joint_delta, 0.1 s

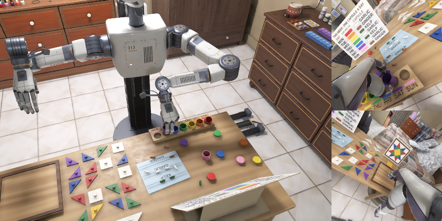R joints -40 73 83 119 89 -97 12, 354 -494 278, 0 0 -100, 100 0 0, 96, tips 15 -12 123, 21 106 124, 4 106 125, -13 107 122, -28 104 102. L joints 88 28 -100 125 -134 91 -76, 461 45 62, 0 0 -100, -100 -8 0, 28, tips 15 -26 124, 24 -69 126, 6 -68 125, -10 -43 56, -22 -42 51. Torso joints 578. Base. Camera 1266 -197 1025, -68 20 -71, 27 96 1

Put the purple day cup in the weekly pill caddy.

R500499500500500500500500 L496500496499493497502486t502479493i498512497m500509497r500500500l500500500 B500500500
